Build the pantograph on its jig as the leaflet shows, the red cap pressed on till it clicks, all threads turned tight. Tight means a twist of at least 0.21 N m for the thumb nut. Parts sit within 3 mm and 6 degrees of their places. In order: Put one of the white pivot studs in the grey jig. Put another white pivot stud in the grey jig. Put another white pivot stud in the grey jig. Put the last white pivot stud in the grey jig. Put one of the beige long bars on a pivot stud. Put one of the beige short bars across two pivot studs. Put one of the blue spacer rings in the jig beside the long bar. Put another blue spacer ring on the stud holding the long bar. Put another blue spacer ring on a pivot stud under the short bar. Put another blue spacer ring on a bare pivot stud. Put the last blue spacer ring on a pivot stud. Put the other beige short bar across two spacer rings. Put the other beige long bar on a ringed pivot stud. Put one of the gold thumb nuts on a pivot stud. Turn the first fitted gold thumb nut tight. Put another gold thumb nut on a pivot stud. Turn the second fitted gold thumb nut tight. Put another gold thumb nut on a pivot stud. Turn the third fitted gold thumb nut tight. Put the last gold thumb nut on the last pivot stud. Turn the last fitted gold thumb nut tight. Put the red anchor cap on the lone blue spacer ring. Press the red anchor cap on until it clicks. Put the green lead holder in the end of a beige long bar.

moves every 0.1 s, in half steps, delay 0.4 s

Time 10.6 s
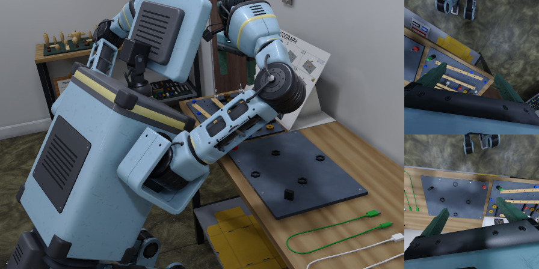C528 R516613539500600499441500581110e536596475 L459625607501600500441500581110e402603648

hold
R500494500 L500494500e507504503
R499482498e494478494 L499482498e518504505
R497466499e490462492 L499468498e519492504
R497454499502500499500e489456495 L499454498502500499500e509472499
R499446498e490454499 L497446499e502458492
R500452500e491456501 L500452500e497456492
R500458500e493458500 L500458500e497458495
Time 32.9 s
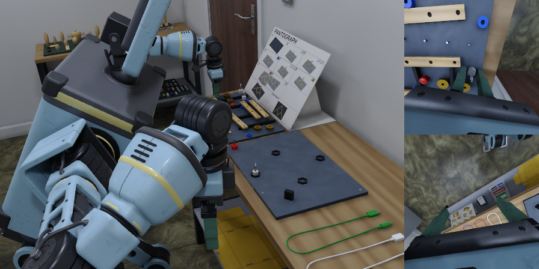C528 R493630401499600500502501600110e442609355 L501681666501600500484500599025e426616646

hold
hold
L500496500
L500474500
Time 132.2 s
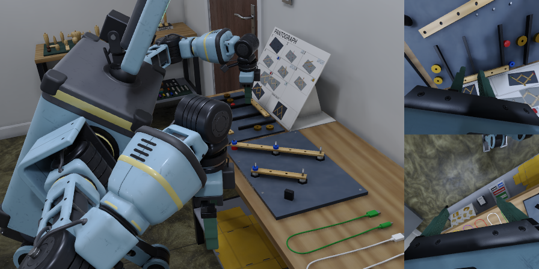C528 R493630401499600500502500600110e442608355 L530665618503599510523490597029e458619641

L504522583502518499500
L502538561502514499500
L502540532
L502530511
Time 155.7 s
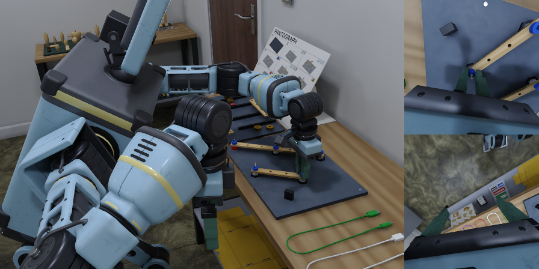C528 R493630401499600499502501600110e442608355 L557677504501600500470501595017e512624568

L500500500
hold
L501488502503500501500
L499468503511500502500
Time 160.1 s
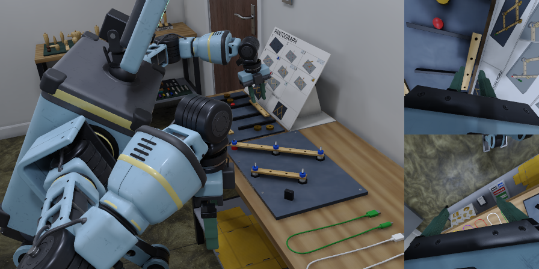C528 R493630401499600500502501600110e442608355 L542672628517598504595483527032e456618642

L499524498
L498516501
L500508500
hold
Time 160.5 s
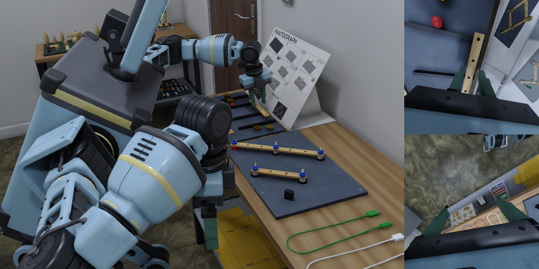C528 R494630401499600499502501600110e442608355 L542677628512599503595487527032e458620641

hold
L500500500500500500468
hold
hold
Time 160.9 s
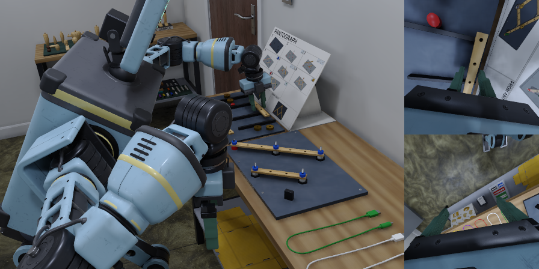C528 R493630401499600499502501600110e442608355 L541681628512599503595488527032e459621641

hold
L500496500498500501500
L500474500499500506500
L498452497497500509500e512484497
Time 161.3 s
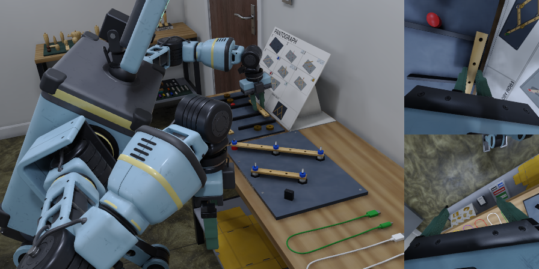C528 R493630401499600500502501600110e442608355 L541681628512599503595487527019e459621641

L497436481496504512500e522478493
L494434461497510514500
L491452432498518511500
L489478411499524506500
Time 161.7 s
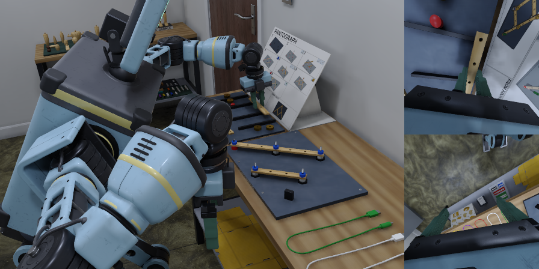C528 R493630401499600499502501600110e442608355 L541677628510600502596490527019e459620640

L489494400498526501500
L490500397498528501500
L490500394498528501500e536496481
L490500394500528500500e538494478
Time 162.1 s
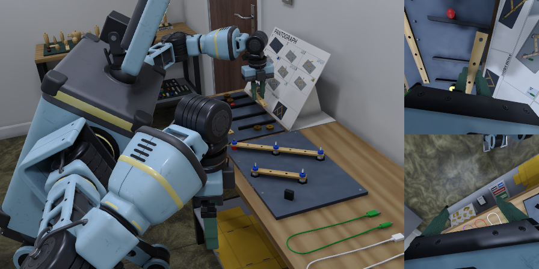C528 R494630401499600499502501600110e442608355 L540665617502600500598498518019e464617639

Re500498500 L491500396500528500500e543496474
L491502396498528501500e547496469
L490502397498528501500
L491496396499528498500
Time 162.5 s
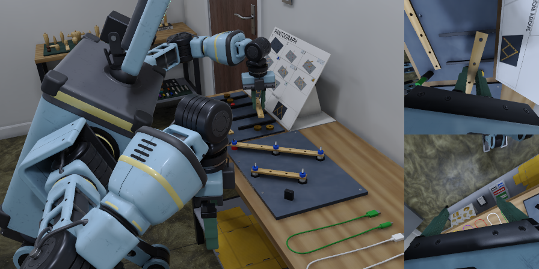C528 R493630401499600499502501600110e442608355 L537665594501600500600499497019e470616636

L490502397500528500500
L490500397498528501500e554494450
L490500397498528501500
L491500398500528500500
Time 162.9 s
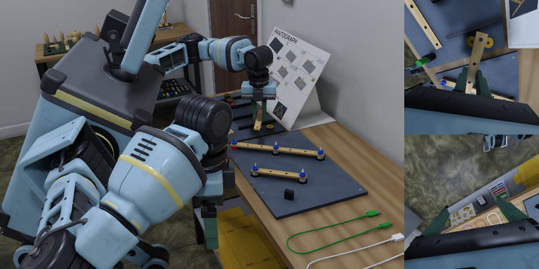C528 R494630401499600499502501600110e442608355 L535665571501600500597499476019e480616629

L491502410499524498500
L493506428499520498500
L494510451498514501500
L497512471498508501500
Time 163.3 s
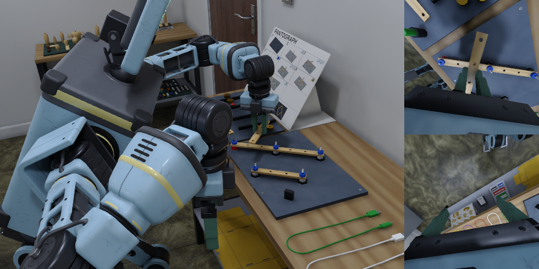C528 R493630401499600499502501600110e442608355 L532665548500600499590499455019e492615618

L500508488
L501504497
hold
L500500500
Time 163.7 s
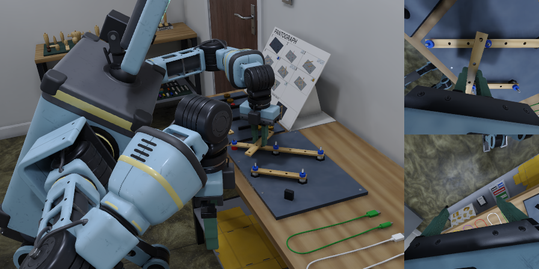C528 R493630401499600499502501600110e442608355 L531667534500600499583499444019e500616607

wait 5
L502500499
L505502497502500499500
L508506495e507494488
L508506495502500499500
L508504495
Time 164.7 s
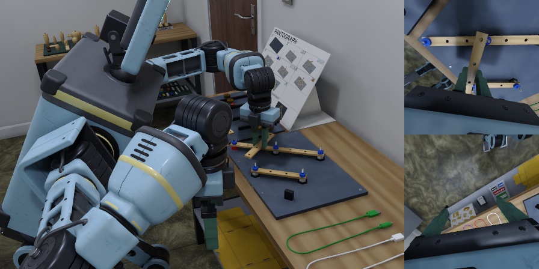C528 R493630401499600500502501600110e442608355 L531668534501600499583499444019e500617606

L508504495
L508506495502500499500
L508506495
L507506493
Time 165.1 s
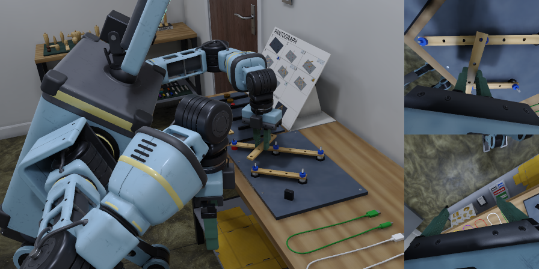C528 R493630401499600499502501600110e442608355 L532669532501600500582499443019e501616605

L507506496501500502500
L503508498506500506500
L500510500508500509500
L500510500508500512500
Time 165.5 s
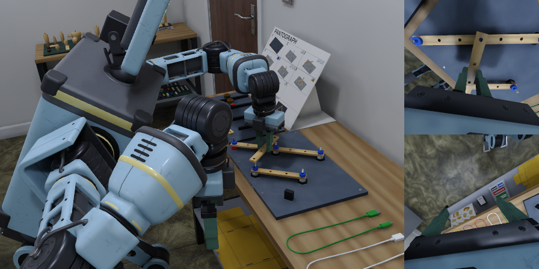C528 R494630401499600499502501600110e442608355 L534670531502600501582499443019e502617603

L500510500509500513500
L502510499510500515500
L502508499509500513500
L502510499505500508500
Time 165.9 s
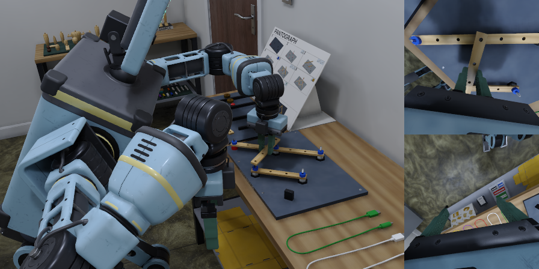C528 R493630401499600499502501600110e442608355 L535672531497600505582505444019e504617600

L500512500503500501500
L500500500499500498500
hold
L500496500500500500500
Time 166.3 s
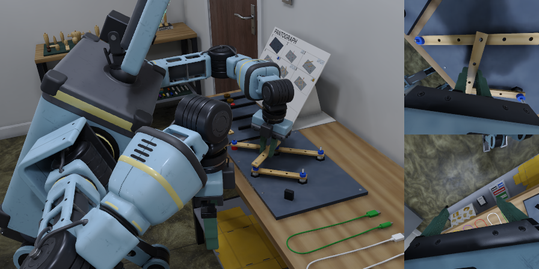C528 R494630401499600499502501600110e442608355 L535673530487599511581517444019e506618594

hold
hold
hold
L500498500499500498500
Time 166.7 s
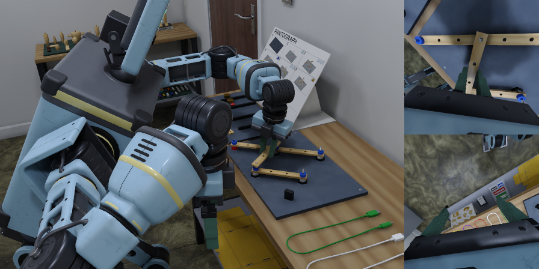C528 R494630401499600499502501600110e442608355 L535673530487599511581517444019e507618594

L498498501492500491500
L499498503485500481500
L499502503482500476500
L500504500480500473500
L500504500480500473500
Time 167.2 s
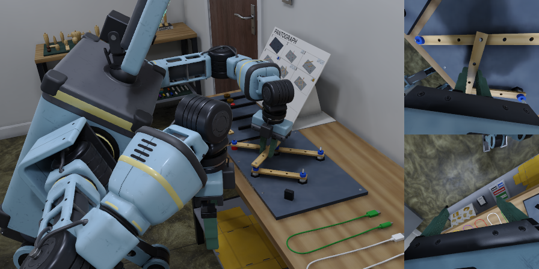C528 R494630401499600500502501600110e442608355 L535673530488599510581515444019e507618594

L498502501482500473500
L497504502489500483500
L498508501
L502508499504500507500
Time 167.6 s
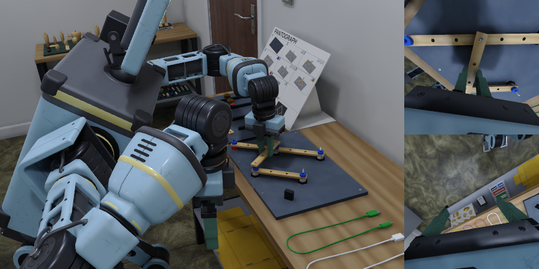C528 R493630401499600500502500600110e442608355 L535674531507600496582492444019e502620603

L502508499512500518500
L500508500514500522500
L500500500498500497500
hold
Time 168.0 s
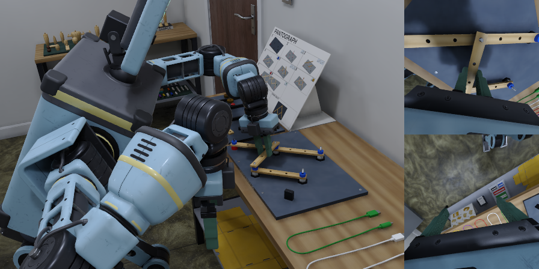C528 R493630401499600500502500600110e442608355 L535674531517598489581480444019e498622610

hold
hold
hold
hold
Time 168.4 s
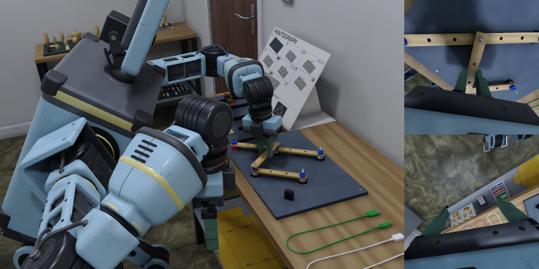C528 R494630401499600500502500600110e442608355 L535674531512599492581485444019e500621606

L501498502503500505500
L502494499505500508500
L502494499505500508500
L502494499505500508500
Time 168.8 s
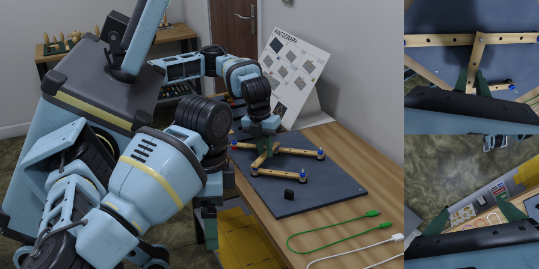C528 R494630401499600500502500600110e442608355 L535675531513599492581485444019e499622608

L500492500
L500490500
L500490500
L500488500
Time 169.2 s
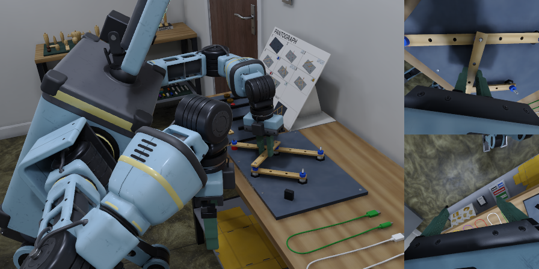C528 R494630401499600500502501600110e442608355 L535674531507600495582491443019e501621605

L500488500
L498490501501500502500
L488488508502500503500
L480486513503500505500
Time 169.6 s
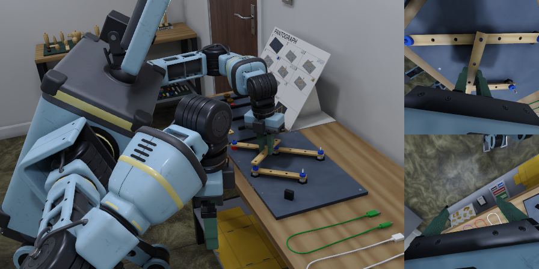C528 R493630401499600499502501600110e442608355 L535672531506600496582493443019e501620604

L479488516504500507500
L483492511
L492496505502500503500
L497498502
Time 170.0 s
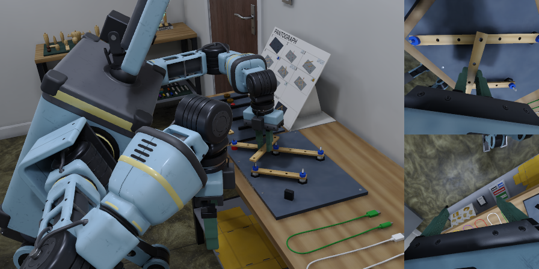C528 R494630401499600500502501600110e442608355 L534669532504600497582495443019e501619604

hold
hold
hold
hold
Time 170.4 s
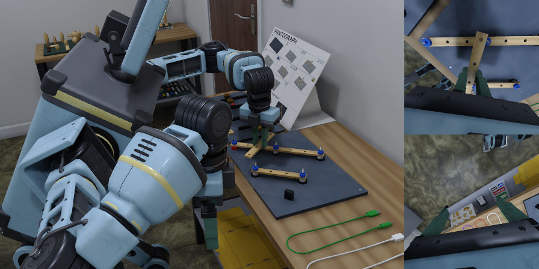C528 R493630401499600500502501600110e442608355 L531667534501600500582499443019e500618606

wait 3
L502502499
L505504497499500498500
L508506495498500497500
L510506493
L508506495498500497500
L508504495
L508504495498500497500
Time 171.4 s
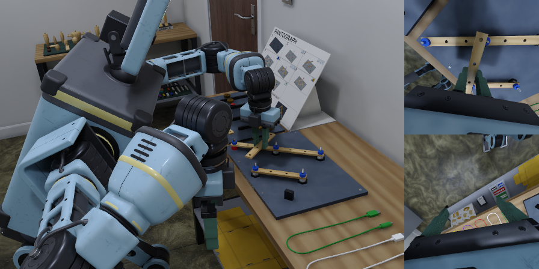C528 R493630401499600500502501600110e442608355 L531668533502600499582498443019e501618606

L509506492
L510506493498500497500
L508506495498500497500
L505508497496500493500
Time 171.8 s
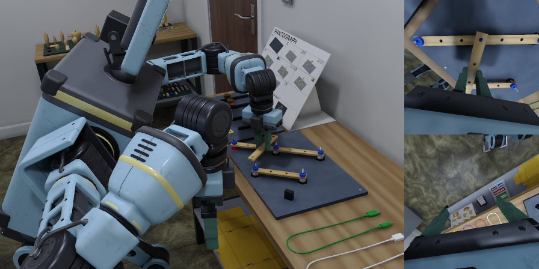C528 R493630401499600499502501600110e442608355 L533669532504600498582496443019e501619605

L502510499492500491500
L500510500492500491500
L498510501492500488500e487502520
L498510501491500487500
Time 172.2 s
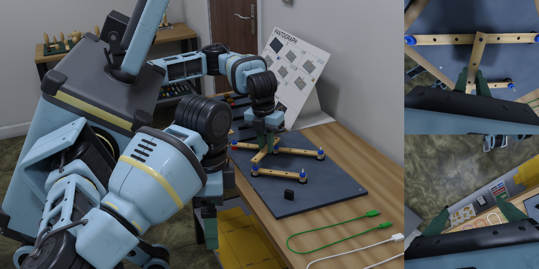C528 R494630401499600499502501600110e442608355 L535670530506600496582493443019e501620604

L498508501490500485500
L498508501492500488500
L500510500
L500510500502500503500
